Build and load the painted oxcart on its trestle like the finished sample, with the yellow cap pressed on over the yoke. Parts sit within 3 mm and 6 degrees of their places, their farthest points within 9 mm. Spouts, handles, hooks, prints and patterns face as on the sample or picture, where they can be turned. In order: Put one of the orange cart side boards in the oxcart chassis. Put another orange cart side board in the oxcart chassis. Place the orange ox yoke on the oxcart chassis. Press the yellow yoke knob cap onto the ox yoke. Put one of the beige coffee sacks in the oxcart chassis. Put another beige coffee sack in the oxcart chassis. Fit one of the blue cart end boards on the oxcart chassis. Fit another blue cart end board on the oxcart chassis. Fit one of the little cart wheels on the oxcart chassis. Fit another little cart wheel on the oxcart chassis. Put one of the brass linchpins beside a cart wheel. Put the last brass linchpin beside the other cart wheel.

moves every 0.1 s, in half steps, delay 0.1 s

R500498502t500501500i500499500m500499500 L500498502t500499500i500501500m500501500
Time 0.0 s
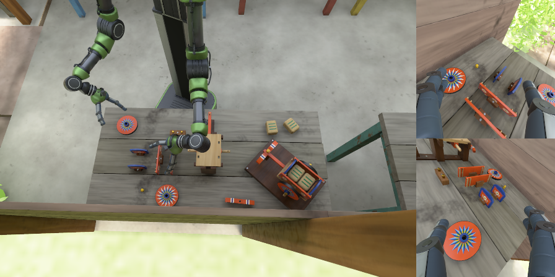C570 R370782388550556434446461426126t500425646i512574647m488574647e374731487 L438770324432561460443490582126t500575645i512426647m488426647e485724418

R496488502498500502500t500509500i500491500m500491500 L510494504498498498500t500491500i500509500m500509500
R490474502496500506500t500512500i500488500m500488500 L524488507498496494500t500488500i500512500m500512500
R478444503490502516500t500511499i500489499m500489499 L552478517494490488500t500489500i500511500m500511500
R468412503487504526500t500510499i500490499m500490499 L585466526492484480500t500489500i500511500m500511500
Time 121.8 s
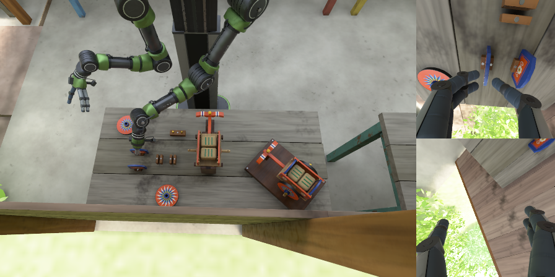C570 R333760392477559422581468451126t500425646i512574647m488574647e434756455 L402800349473596501497501400021t500519646i512481647m488481647e488738415

hold
L500508502
L496518500498500500500
L492530500
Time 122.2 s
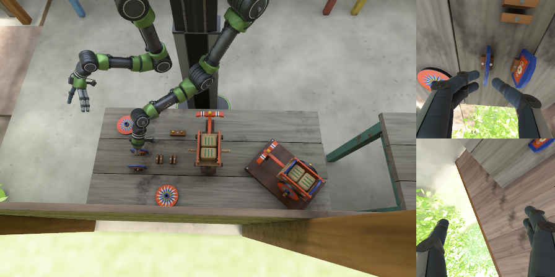C570 R333760392477559422581468451126t500425646i512574647m488574647e434756455 L401801349472596501497500400021t500519646i512481647m488481647e488738415

L490538500
L490536500
L492532502
L496520502
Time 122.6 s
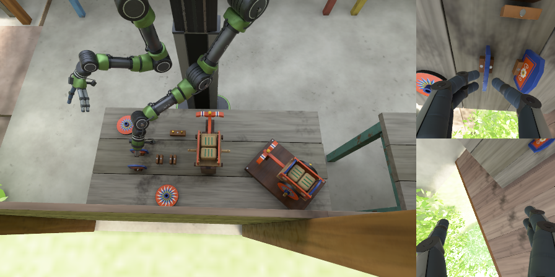C570 R333760392477559422581468451126t500425646i512574647m488574647e434756455 L400806349473596501497500400021t500519646i512481647m488481647e486736414

hold
hold
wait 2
L502502502t500494500i500506500m500506500
L500504502
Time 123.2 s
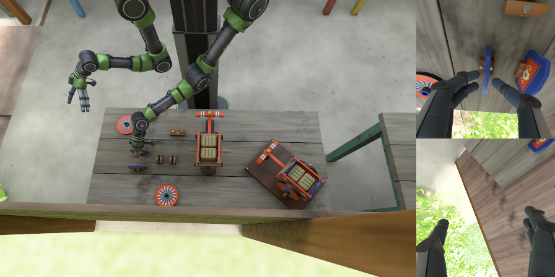C570 R333760392477559422581468451126t500425646i512574647m488574647e434756455 L399808349472596501497500400021t500519646i512481647m488481647e485735414

L500504502t500494500i500506500m500506500
Lt500494500i500506500m500506500
Lt500494500i500506500m500506500
L502498502500498500500t500494500i500506500m500506500
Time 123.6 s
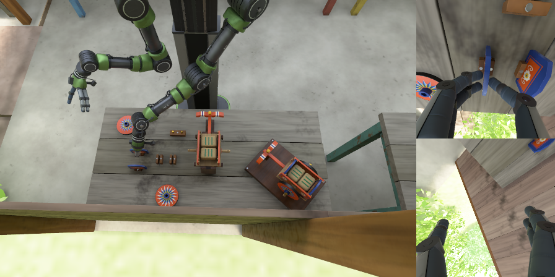C570 R333760392477559422581468451126t500425646i512574647m488574647e434756455 L399809349472596501497500400008t500512646i512488647m488488647e484734413

Lt500496498i500503498m500503498
Lt500492495i500506496m500506496
Lt500487493i500510495m500510495
L502494502t500487493i500511495
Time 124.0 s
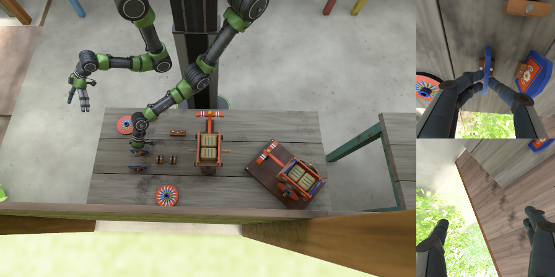C570 R333760392477559422581468451126t500425646i512574647m488574647e434756455 L399809349473596501497500400004t500511646i512489647m488489647e484734413

L502482502
L504464500t500488495m500511496
L512436494
L524410485502496500500
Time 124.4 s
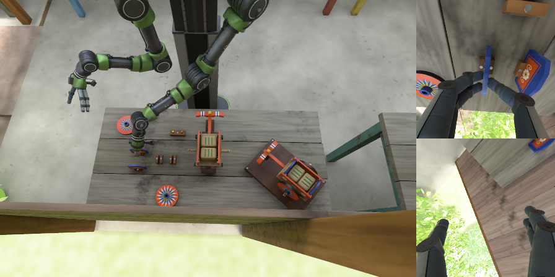C570 R333760392477559422581468451126t500425646i512574647m488574647e434756455 L399807349472596501497500400003t500510645i512490646m488490647e485735414

L547396477502494500500
L573394470502492500500
L597404468502492500500
L611412467502494502500
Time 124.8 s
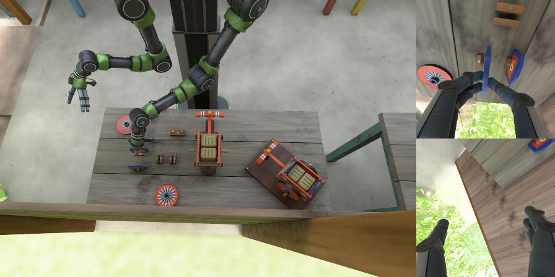C570 R333760392477559422581468451126t500425646i512574647m488574647e434756455 L405793345472596500500500400003t500510645i512490646m488490647e490738414

L621422469504494502500
L627428471
L631432473504496500500
L633436475
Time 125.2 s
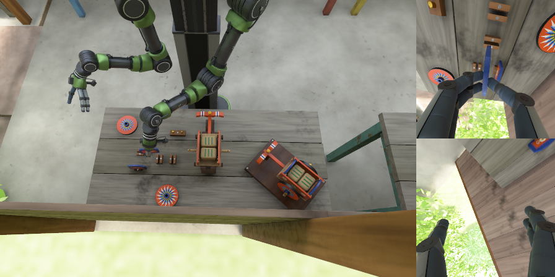C570 R333760392477559422581468451126t500425646i512574647m488574647e434756455 L423779340471596501504502400003t500510645i512490646m488490647e500744415

L633440475502496500500
L635442477502498500500
L636444479
L638446479502500500500
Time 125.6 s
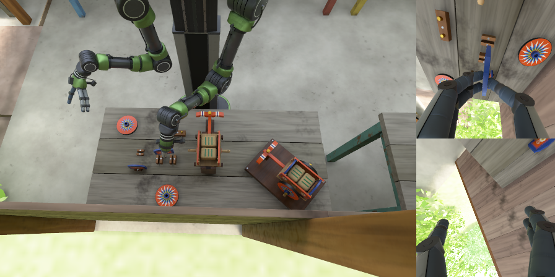C570 R333760392477559422581468451126t500425646i512574647m488574647e434756455 L444770335471596501506503400003t500510645i512490646m488490647e509747415

L638448479
L640452479502502500500
L642460479500504500500
L641468477498506498500
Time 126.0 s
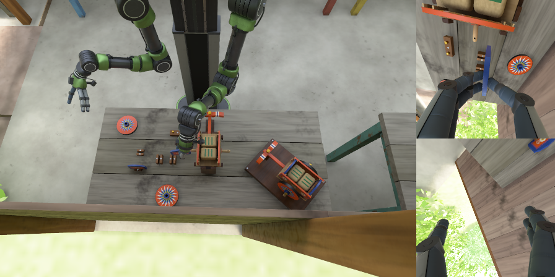C570 R333760392477559422581468451126t500425646i512574647m488574647e434756455 L466761332471596502505504400003t500510645i512490646m488490647e517749415

L639486475496510498500
L629506475494512496500
L598524480494512496500
L562534486
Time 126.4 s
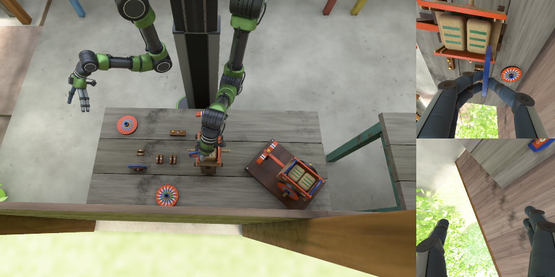C570 R333760392477559422581468451126t500425646i512574647m488574647e434756455 L488758328471596502501502400003t500510645i512490646m488490647e525750414

L530526493496504498500
hold
L504506502
hold
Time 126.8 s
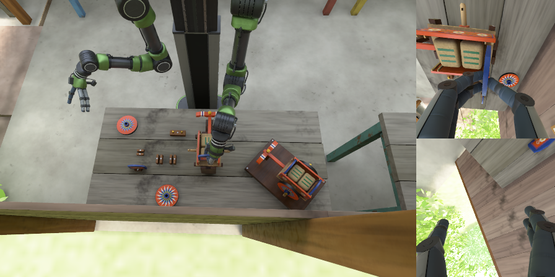C570 R333760392477559422581468451126t500425646i512574647m488574647e434756455 L496763326473596501497500400003t500510645i512490646m488490647e528751416

hold
hold
hold
L502500500502502500500
L500502500
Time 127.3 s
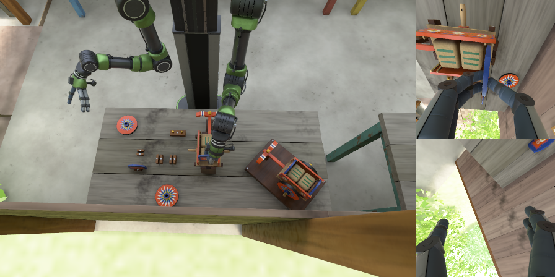C570 R333760392477559422581468451126t500425646i512574647m488574647e434756455 L496763326473596501497500400003t500510645i512490646m488490647e528751417

L500506498504502502500
L500508498506502502500
L502510500506502502500
L502512500504502502500
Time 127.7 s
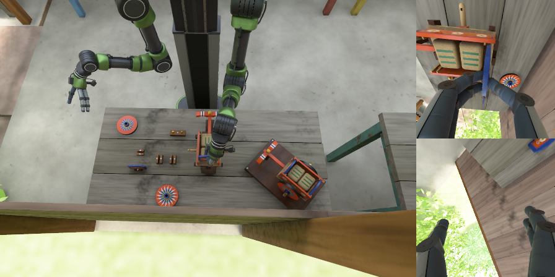C570 R333760392477559422581468451126t500425646i512574647m488574647e434756455 L496764325472596504496503400003t500510645i512490646m488490647e528751416

L502514502
L502514502
L502514502
L502514502
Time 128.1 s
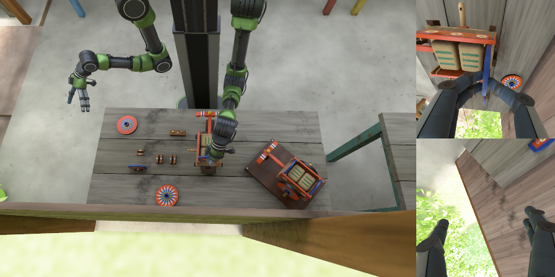C570 R333760392477559422581468451126t500425646i512574647m488574647e434756455 L496767325472596505495504400003t500510645i512490646m488490647e528751415

L502514502
L502514502
L500514502
L500514502
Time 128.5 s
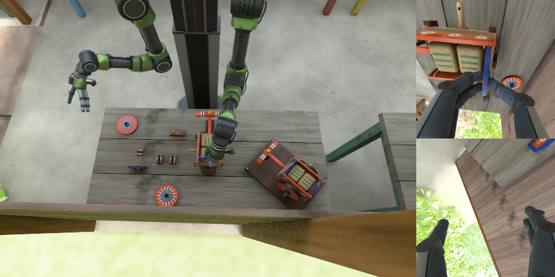C570 R333760392477559422581468451126t500425646i512574647m488574647e434756455 L496769325472596505495504400003t500510645i512490646m488490647e528751416

L500514502
L502514502500500500500
L502514502
L502514502
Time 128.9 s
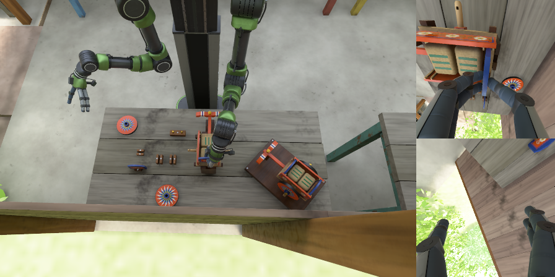C570 R333760392477559422581468451126t500425646i512574647m488574647e434756455 L496772325472596505495504400003t500510645i512490646m488490647e528752417

L502514502
L500514502
L500514502
L500514502
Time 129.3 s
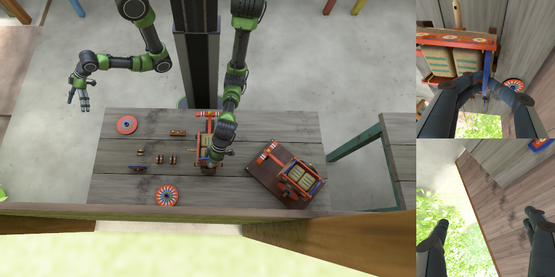C570 R333760392477559422581468451126t500425646i512574647m488574647e434756455 L496774325472596505495504400003t500510645i512490646m488490647e529752418

L502514502
L502514502
L502514502i500510496m500511495
L502514502
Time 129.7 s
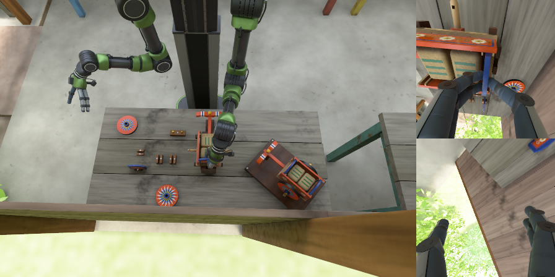C570 R333760392477559422581468451126t500425646i512574647m488574647e434756455 L496777325472596505495504400003t500510645i512490646m488490647e529752419

L500514502
L500510502
L500506502
hold
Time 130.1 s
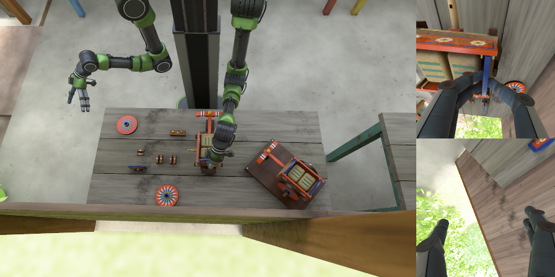C570 R333760392477559422581468451126t500425646i512574647m488574647e434756455 L496779325472596505495504400003t500510645i512490646m488490647e529752420

hold
Lt500489495
L502498502t500495498i500505498m500505498
L502496502t500501500i500499500m500499500
Lt500502500i500498500m500498500
L502494502t500502500i500497500m500497500
L504484502t500503500i500496500m500497500
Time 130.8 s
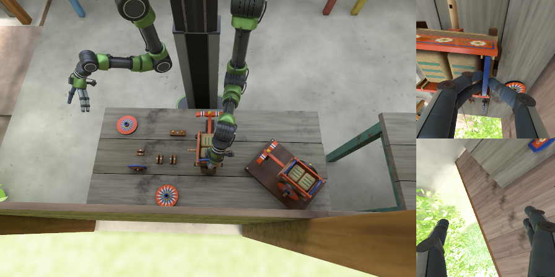C570 R333760391477559422581468451126t500425646i512574647m488574647e434756455 L496779325472596505495504400007t500512645i512488647m488488647e529752420

L508468500t500507500i500493500m500494500
L514450498i500495500
L516432494m500496500
L508410484t500502500
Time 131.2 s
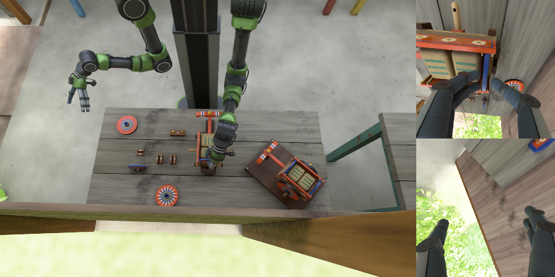C570 R333760392477559422581468451126t500425646i512574647m488574647e434756455 L497774325472596505495504400019t500518645i512482647m488483647e529752419

L495392474
L481384464
L471390459
L473410465
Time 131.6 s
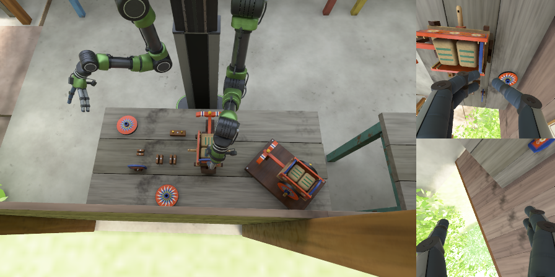C570 R333760392477559422581468451126t500425646i512574647m488574647e434756455 L496757320472596505495504400021t500519645i512482647m488482647e527748409

L479434474
L490460486
hold
hold
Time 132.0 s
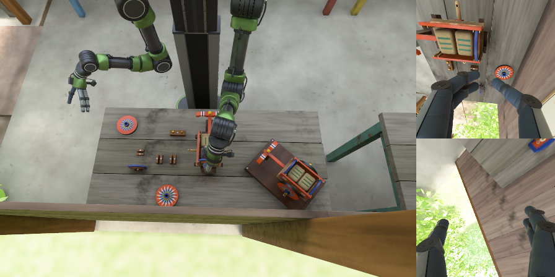C570 R333760391477559422581468451126t500425646i512574647m488574647e434756455 L493747316472596505495504400021t500520645i512482647m488482647e524743400

hold
hold
hold
R502508502e498510500 L502508502e500508498
R502526502e498526500 L502524502e500524498
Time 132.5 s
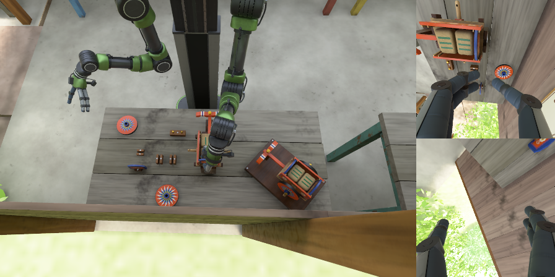C570 R333760392477559422581468451126t500425646i512574647m488574647e434756455 L492747315472596505495504400021t500520645i512482647m488482647e524743399

R502546504e500542500 L502544502e500542500
R502558502e502552500 L502558502e500554502
R500564502e502556500 L502564502e500558502
R500558502e500558500 L502560502e500558500
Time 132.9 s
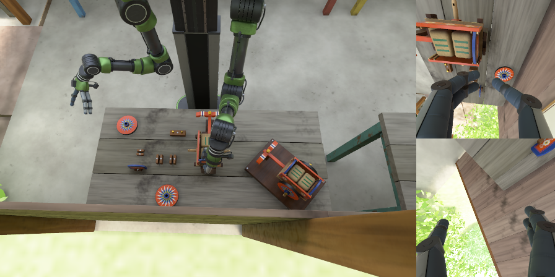C570 R333767392477559422581468451126t500425646i512574647m488574647e434762455 L493754315472596505495504400021t500520645i512482647m488482647e524748399

R500546502e494556498 L500546502e500552494
hold
L500510502
hold
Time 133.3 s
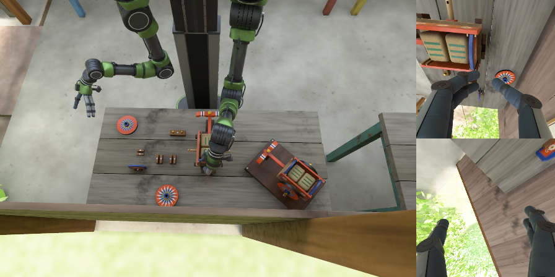C570 R333774392477559422581468451126t500425646i512574647m488574647e434770455 L492761315472596505495504400021t500520645i512482647m488482647e524757399

hold
L500502504
L488506504
L468512505
L436522506500500502500
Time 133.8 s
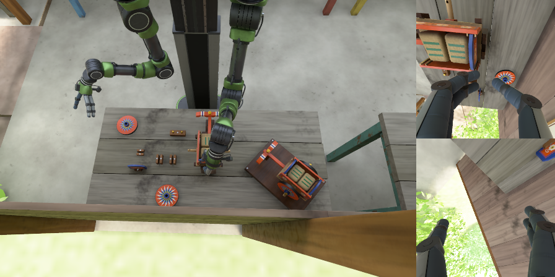C570 R333775392477559422581468451126t500425646i512574647m488574647e434771455 L492762315472596505495504400021t500520645i512482647m488482647e524757399

L408534510
L386544517498500504500
L377550525498498504500
L375554529498498506500
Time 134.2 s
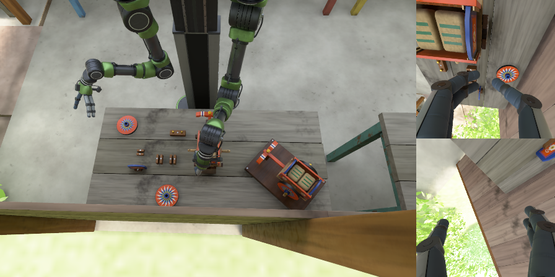C570 R333775392477559422581468451126t500425646i512574647m488574647e434771455 L479766316471596505495504400021t500520645i512482647m488482647e519758401

L375556529498498506500
L375558525496500506500
L372558521496500506500
L370558515496500506500
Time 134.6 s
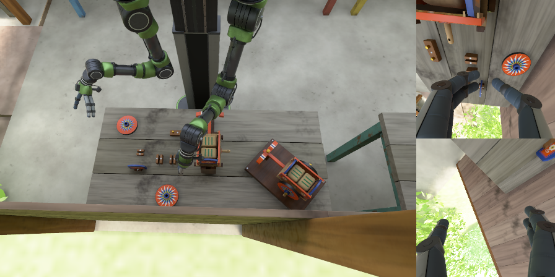C570 R333775392477559422581468451126t500425646i512574647m488574647e434771455 L459776320468595504496503400021t500520645i512482647m488482647e513758405

L370556513498498506500
L370556511498498506500
L370556511
L370554513498500504500
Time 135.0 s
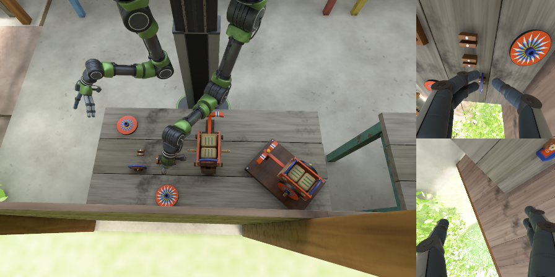C570 R333775392477559422581468451126t500425646i512574647m488574647e434771455 L438785322466594503496502400021t500520645i512482647m488482647e505756406

L372554517496500504500
L374554521496498504500
L383550523
L405540522498500504500
